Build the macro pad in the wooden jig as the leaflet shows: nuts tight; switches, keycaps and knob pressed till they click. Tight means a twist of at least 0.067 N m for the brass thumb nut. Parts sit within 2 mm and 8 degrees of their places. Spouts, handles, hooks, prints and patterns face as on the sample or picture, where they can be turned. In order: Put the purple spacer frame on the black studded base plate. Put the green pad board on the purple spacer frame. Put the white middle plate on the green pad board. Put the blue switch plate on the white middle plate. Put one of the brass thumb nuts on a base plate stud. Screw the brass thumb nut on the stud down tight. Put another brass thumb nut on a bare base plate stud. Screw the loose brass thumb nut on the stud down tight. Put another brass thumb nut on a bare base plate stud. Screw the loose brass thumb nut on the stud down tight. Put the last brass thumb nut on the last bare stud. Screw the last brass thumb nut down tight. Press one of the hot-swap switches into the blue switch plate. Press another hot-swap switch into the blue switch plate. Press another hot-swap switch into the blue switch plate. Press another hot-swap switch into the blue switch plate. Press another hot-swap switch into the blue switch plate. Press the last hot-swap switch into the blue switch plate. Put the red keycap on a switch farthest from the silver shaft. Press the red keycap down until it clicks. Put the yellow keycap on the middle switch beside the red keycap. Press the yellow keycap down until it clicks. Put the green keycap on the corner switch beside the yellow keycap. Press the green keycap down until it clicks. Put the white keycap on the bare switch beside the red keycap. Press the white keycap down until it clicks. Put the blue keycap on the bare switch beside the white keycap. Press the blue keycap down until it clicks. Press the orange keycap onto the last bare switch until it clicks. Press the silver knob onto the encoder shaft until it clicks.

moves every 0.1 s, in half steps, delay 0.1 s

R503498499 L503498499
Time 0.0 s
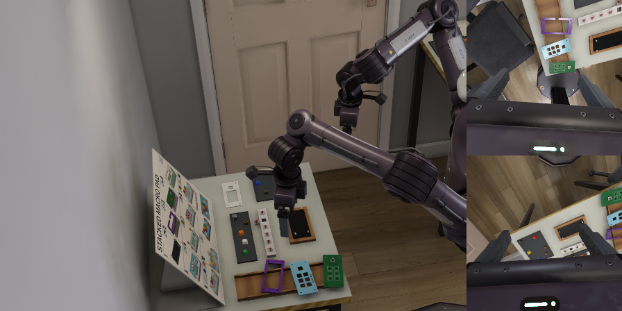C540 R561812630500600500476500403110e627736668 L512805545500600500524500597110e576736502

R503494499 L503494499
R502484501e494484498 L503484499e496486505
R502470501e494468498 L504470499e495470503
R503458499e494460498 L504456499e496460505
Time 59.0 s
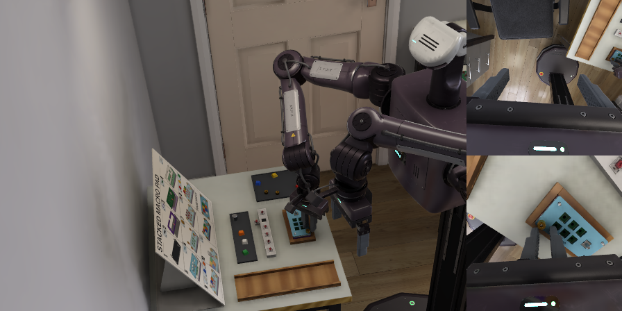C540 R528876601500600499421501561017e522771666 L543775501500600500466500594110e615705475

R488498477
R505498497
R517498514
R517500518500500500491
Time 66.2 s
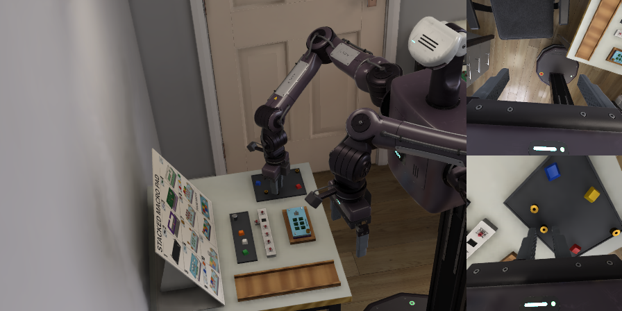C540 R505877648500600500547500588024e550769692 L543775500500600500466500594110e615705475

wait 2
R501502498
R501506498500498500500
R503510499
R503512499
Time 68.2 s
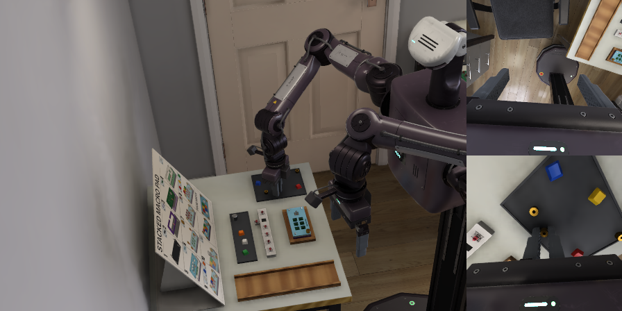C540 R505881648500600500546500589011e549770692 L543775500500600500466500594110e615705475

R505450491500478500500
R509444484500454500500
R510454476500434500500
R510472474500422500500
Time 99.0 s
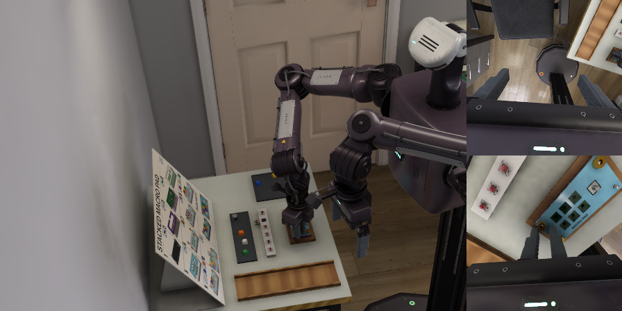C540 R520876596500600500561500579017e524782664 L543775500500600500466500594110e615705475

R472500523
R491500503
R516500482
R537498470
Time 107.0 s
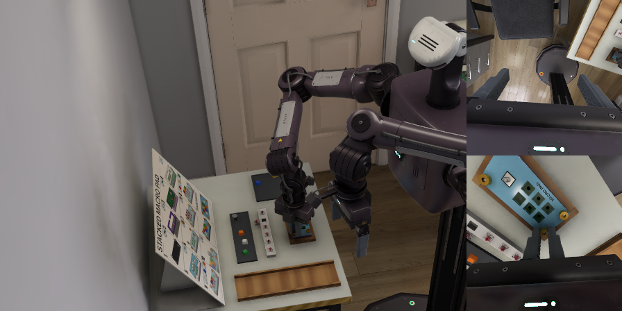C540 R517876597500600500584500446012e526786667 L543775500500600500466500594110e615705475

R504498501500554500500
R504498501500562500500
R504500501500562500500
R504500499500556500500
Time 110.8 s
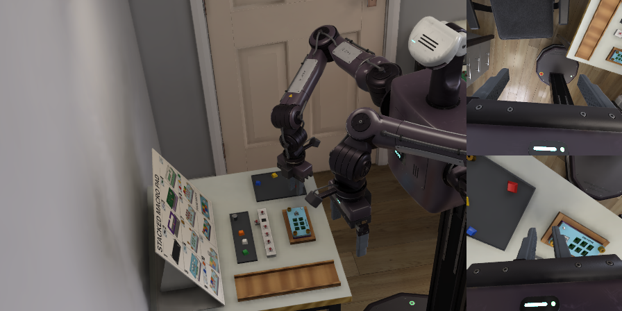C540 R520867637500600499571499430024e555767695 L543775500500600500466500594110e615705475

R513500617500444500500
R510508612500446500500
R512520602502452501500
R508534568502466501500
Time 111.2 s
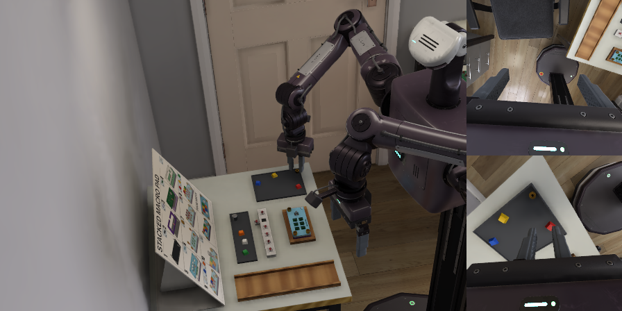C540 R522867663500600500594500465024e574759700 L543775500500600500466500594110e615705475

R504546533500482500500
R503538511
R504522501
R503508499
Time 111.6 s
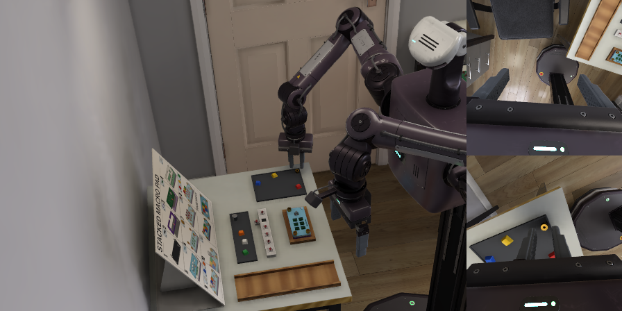C540 R523876673501600500598499481024e574759700 L543775500500600500466500594110e615705475

R503502499
hold
R503498499
hold
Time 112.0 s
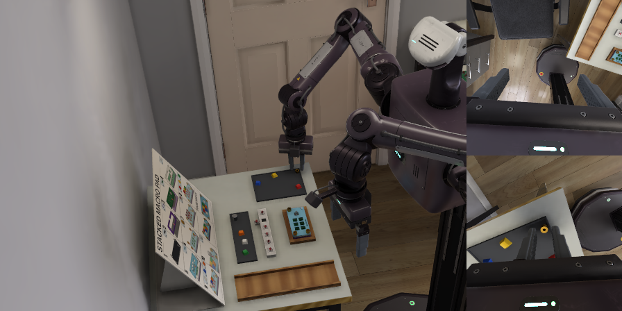C540 R523878673500600500598500481024e573759700 L543775500500600500466500594110e615705475

hold
R503502499
R503506499
R502510501
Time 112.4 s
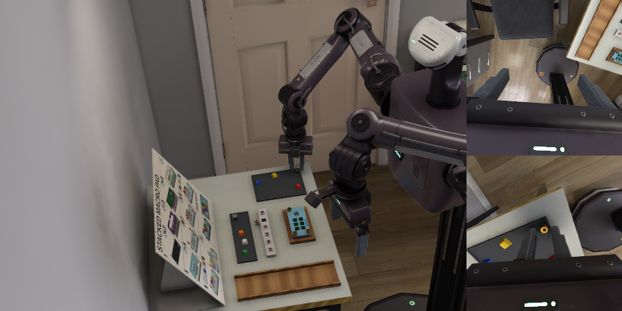C540 R523878673500600500598500481024e573759700 L543775500500600500466500594110e615705475

R502510501
R503510499
R503506499
R503502499
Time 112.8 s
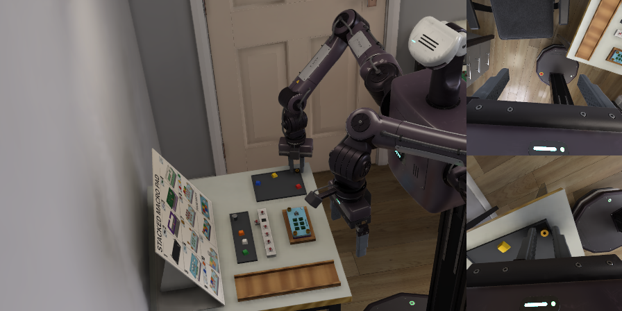C540 R523881673500600500598500481024e571760700 L543775500500600500466500594110e615705475

hold
hold
R503498499499500502484
hold
hold
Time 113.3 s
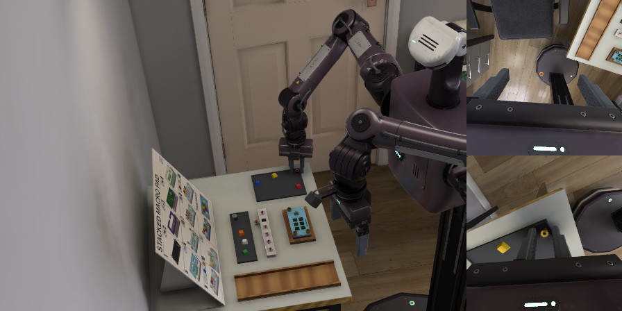C540 R523881673500600500598500481024e571760700 L543775500500600500466500594110e615705475

hold
hold
hold
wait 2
R503482499
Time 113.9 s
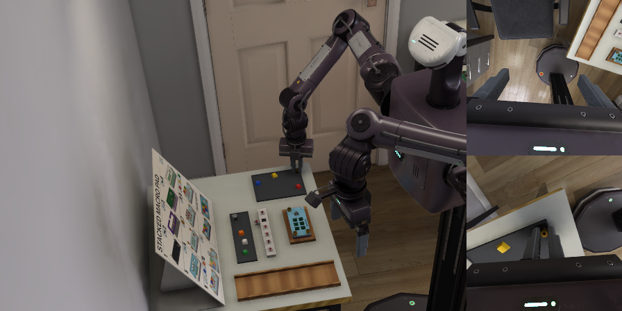C540 R523881673500600499598500481011e571760700 L543775500500600500466500594110e615705475

R501462496502496501500
R501442484502478501500e524494503
R503434470500458500500e524494503
R502452454500436500500e502500501
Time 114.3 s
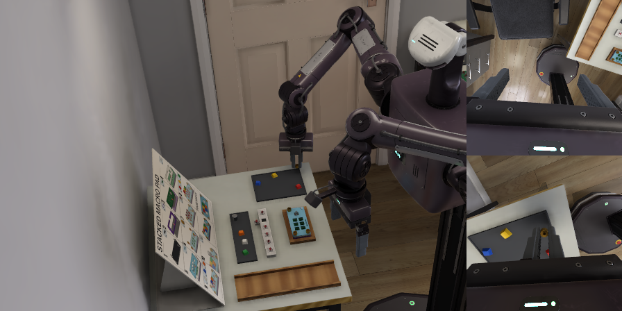C540 R523872671499600500600501493011e575758701 L543775500500600500466500594110e615705475

R501478444501420498500e476508497
R500492439501416498500e464512495
R503498438500414500500e464516495
R501498437499414502500
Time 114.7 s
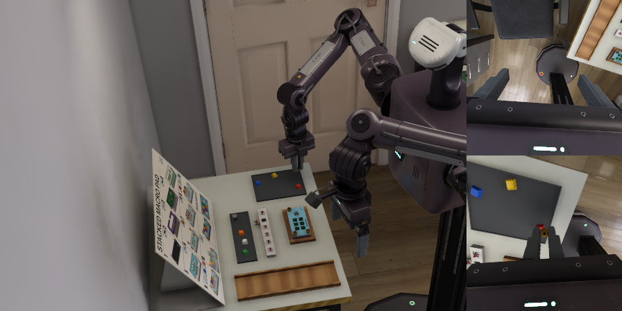C540 R523867660500600500590500543011e572759700 L543776500500600500466500594110e615706475

R503498438500414500500
R505498439500414500500
R502498440500414500500
R502500440500414500500
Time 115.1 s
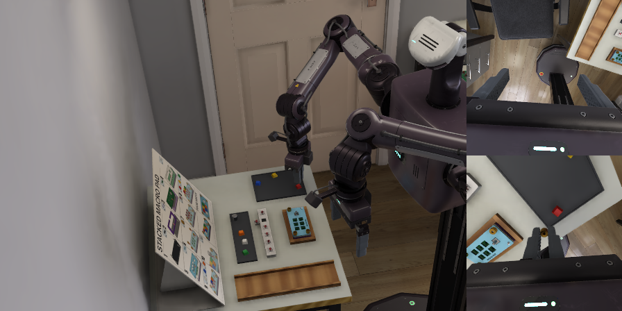C540 R523867645500600500536500593011e564763698 L543775500500600500466500594110e615705475

R503498438500414500500
R501498437500414500500
R502500440500416500500
R502502448500426500500
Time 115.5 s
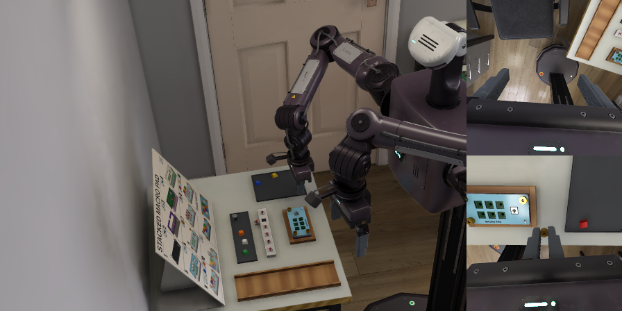C540 R523867632500600500470500595011e553769694 L543775500500600500466500594110e615705475

R501506458500440500500
R502510473500466500500e473510485
R503514490499488502500e486500491
Re495498496
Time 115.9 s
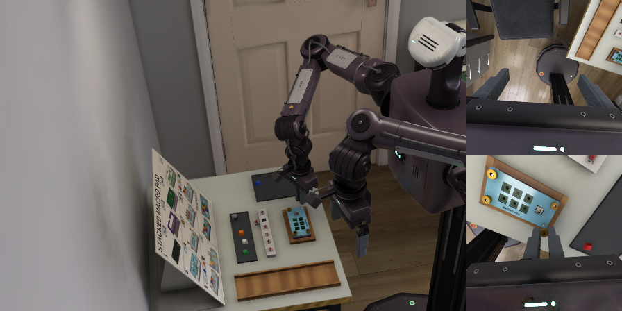C540 R523869624500600500438500579011e545773689 L543775500500600500466500594110e615705475

hold
R503500499500500500500
R503500499
hold
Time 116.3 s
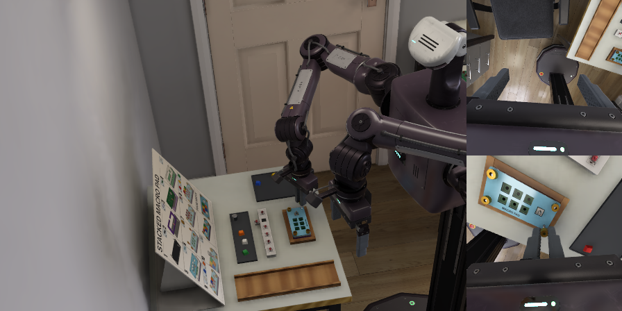C540 R523870624500600500437500578011e545773689 L543775500500600500466500594110e615705475

hold
R504504501
R506510502
R504514501
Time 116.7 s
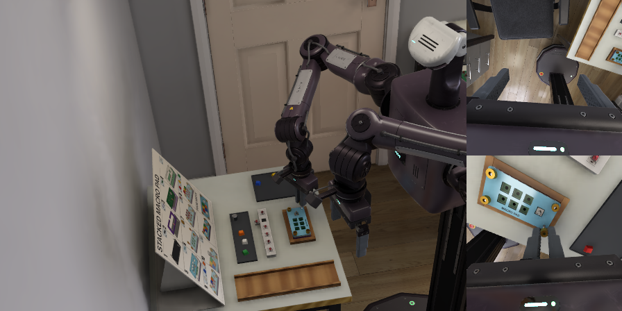C540 R524871624500600500437500578011e545773689 L543775500500600500466500594110e615705475

R503514499
R501514498
R500512500
R503508499
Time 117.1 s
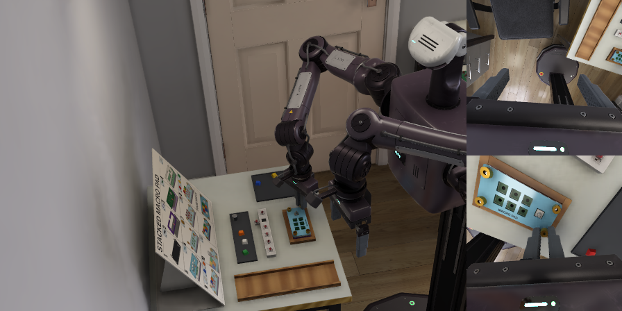C540 R524874624500600500437500578011e544774688 L543775500500600500466500594110e615705475

R503504499
R503502499
hold
hold
R503500499500548500500
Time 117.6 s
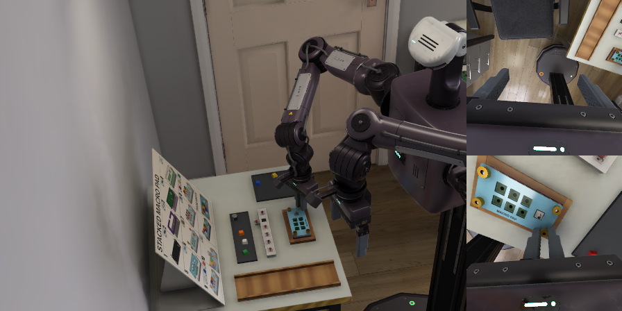C540 R524875624500600500437500578011e544774688 L543775500500600500466500594110e615705475

R503500499500598500500
R503500499500616500500
R503500499500616500500
R503500499500616500500
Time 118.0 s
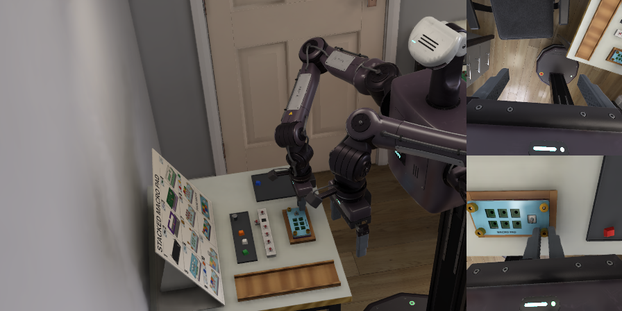C540 R524875624500600500491500600011e544775688 L543775500500600500466500594110e615705475

R503500499500608500510
R503500499500566500505
R503500499500522500500
hold
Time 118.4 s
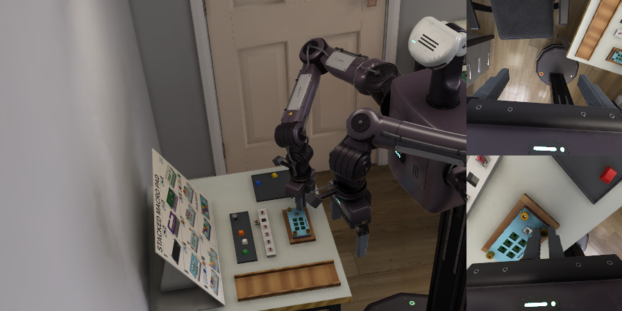C540 R524875624500600500560500580011e544776688 L543775500500600500466500594110e615705475

hold
R502498501
R499498502
R491500508
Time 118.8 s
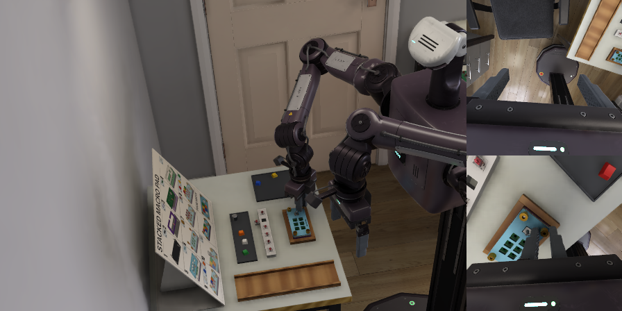C540 R524876624500600500561500579016e544776688 L543775500500600500466500594110e615705475

R483502514
R485502508
R495500494
R517498478
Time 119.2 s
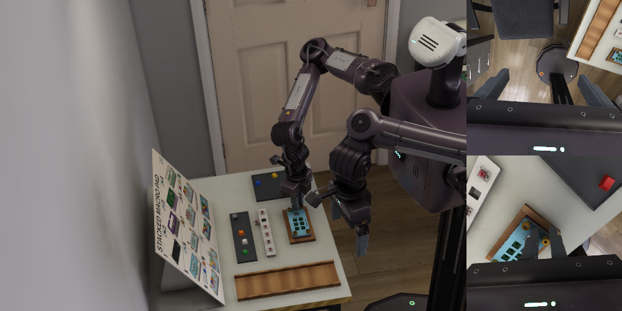C540 R521876626500600500561500579016e545775688 L543775500500600500466500594110e615705475

R537498470
R533498477
R514498496
R488500517
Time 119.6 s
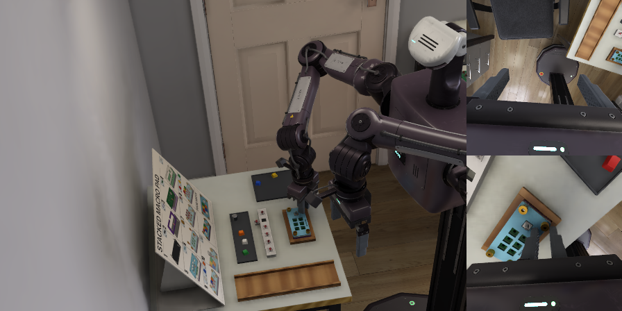C540 R526876622500600500561500579016e543777687 L543775500500600500466500594110e615705475

R468500530
R473498519
R492498498
R517498478
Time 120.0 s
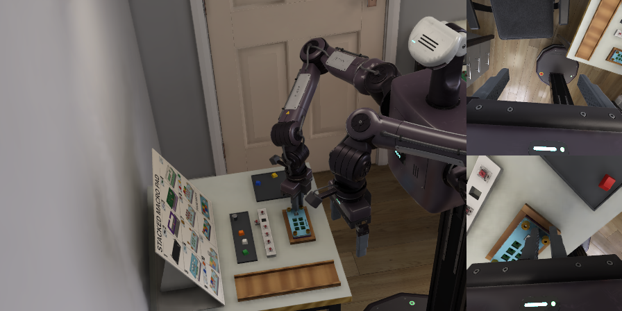C540 R521876626500600500561500579016e545776688 L543775500500600500466500594110e615705475

R537498470
R533498477
R514498496
R488500517
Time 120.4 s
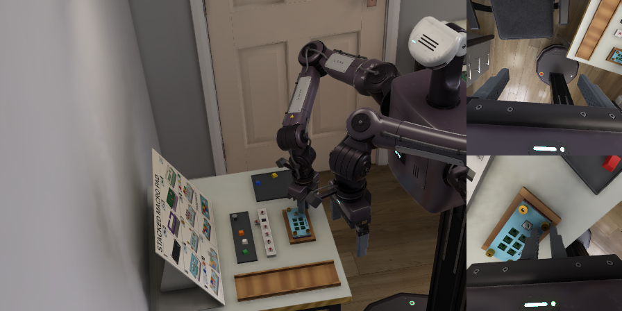C540 R526876622500600500561500579016e543777687 L543775500500600500466500594110e615705475

R468500530
R471498518
R490498497e489496494
R517498478
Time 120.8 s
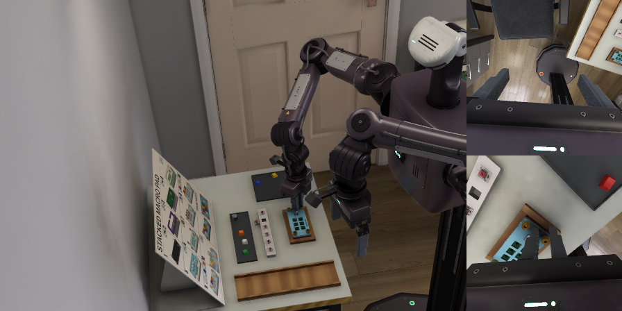C540 R520876626500600500561500579016e545776688 L543775501500600500466500594110e615705475

R538498468
R533498475
R514498494
R488500519
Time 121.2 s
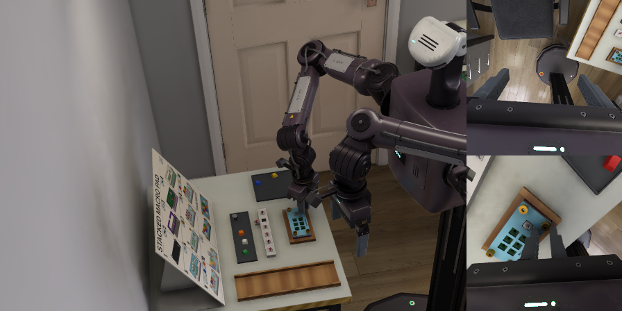C540 R525876622500600500561500579016e543776687 L543775500500600500467500594110e615705475

R469500530
R473498519
R490498497
R517498478
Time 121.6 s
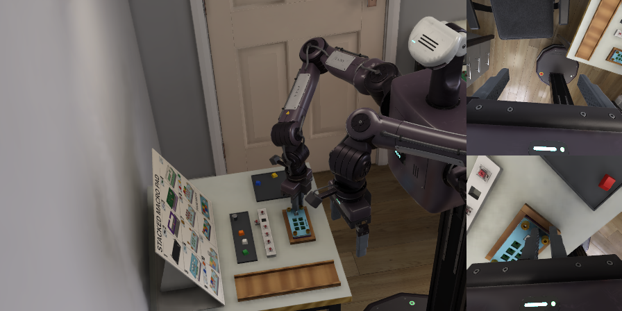C540 R520876626500600500561500579016e544775688 L543775500500600500466500594110e615705475

R537498470
R533498477
R514498496
R488498517
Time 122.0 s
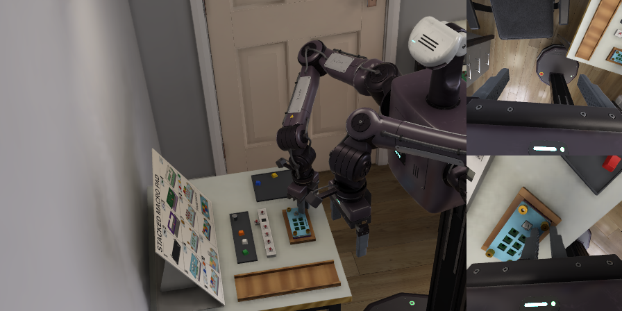C540 R525876622500600500561500579016e543777687 L543775500500600500467500594110e615705475

R468498528
R471500518
R492500499
R519498479
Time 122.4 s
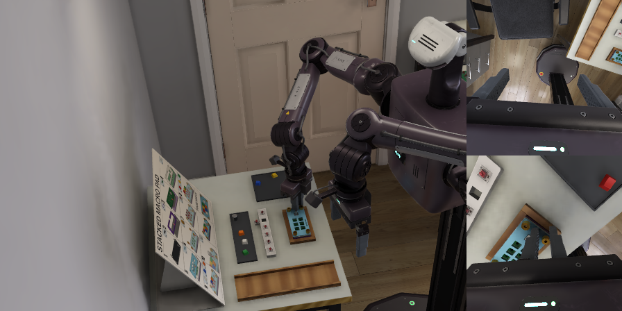C540 R521876626500600500561500579016e544775688 L543775500500600500466500594110e615705475

R538498468
R533498477
R514498496
R488498519
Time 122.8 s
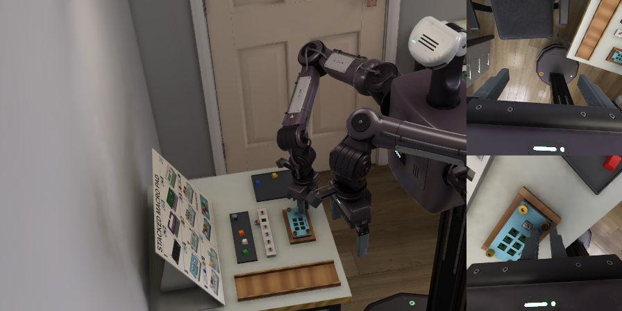C540 R526876622500600500561500579016e543777687 L543775500500600500466500594110e615705475

R468498530
R471498518
R490500497
R517498478
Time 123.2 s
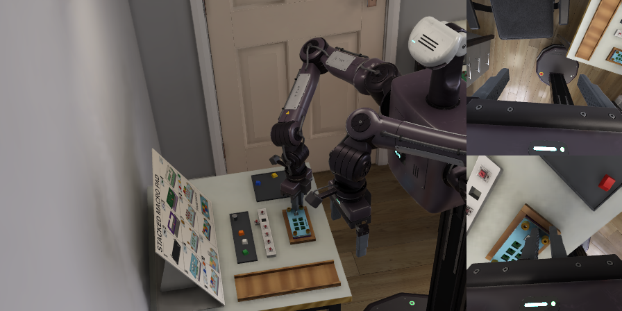C540 R520876626500600500561500579016e545775688 L543775500500600500466500594110e615705475

R539498468
R533498475
R517498493
hold
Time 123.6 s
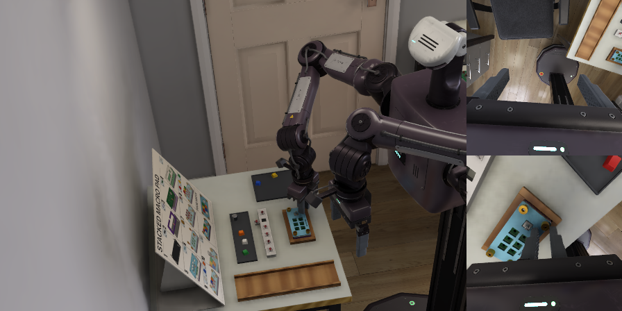C540 R526876622500600500561500579016e543777687 L543775500500600500466500594110e615705475

hold
hold
R504498501
R501498503
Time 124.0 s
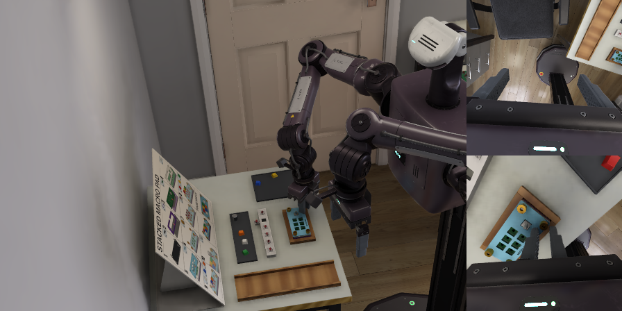C540 R526876622500600500561500579016e543777687 L543775500500600500466500594110e615705475

R483498515
R464500526
R472500516
R490498497
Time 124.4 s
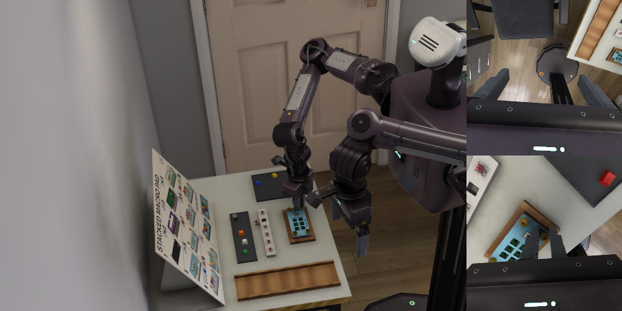C540 R521876626500600500561500579016e545776688 L543775500500600500466500594110e615705475

R517498478
R537498470
R533498477
R514498496
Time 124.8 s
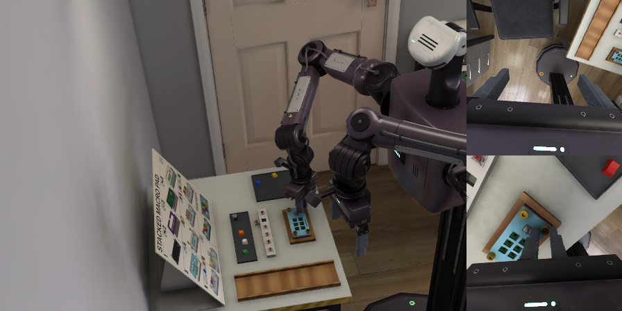C540 R525876622500600500561500579016e543777687 L543775501500600500467500594110e615705475

R488498517
R468498530
R471498518
R492500498
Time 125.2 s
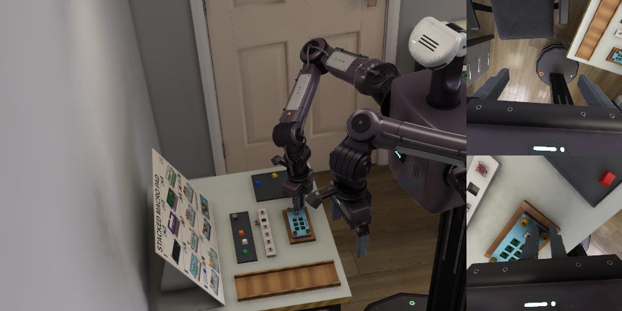C540 R521876626500600500561500579016e545776688 L543775500500600500466500594110e615705475

R519500479
R539498468e485506489
R533498477
R511498497
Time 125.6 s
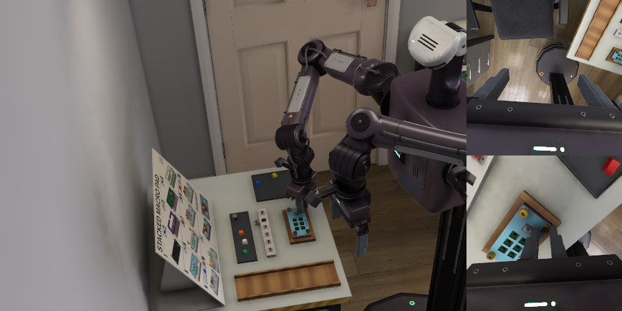C540 R525876622500600500561500579016e543777687 L543775501500600500467500594110e615705475

R488498519
R468498530
R471500518
R492500498
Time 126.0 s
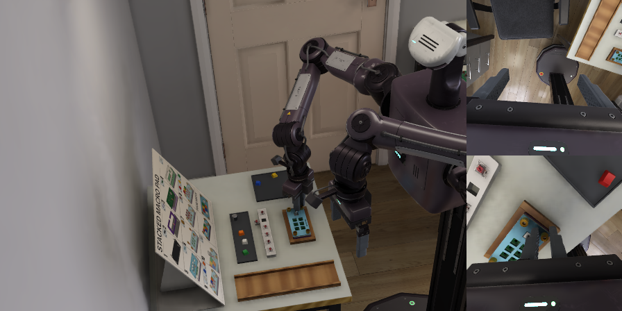C540 R521876626500600500561500579016e544775688 L543775500500600500466500594110e615705475

R520498477
R538498468
R533498477
R514498496
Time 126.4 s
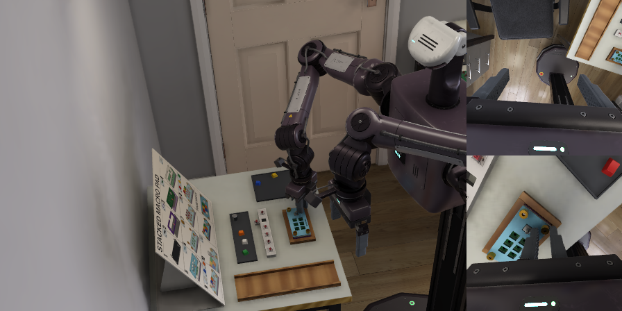C540 R525876622500600500561500579016e543776687 L543775501500600500467500594110e615705475

R486498519
R468498530
R473498519
R492498498
